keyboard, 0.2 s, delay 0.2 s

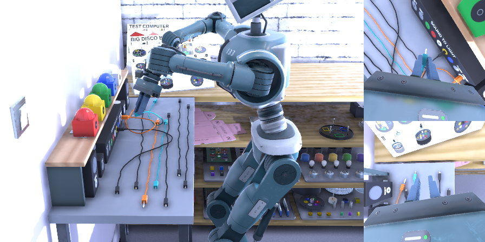R -74 625 2065, -10 86 51, 98 0 18, 21. L -176 658 1669, -38 86 -34, -67 0 75, 12. Base. Camera 780, -1 39 92, 100 1 0

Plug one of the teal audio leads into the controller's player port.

L> a5 f12 w21 e8 x11
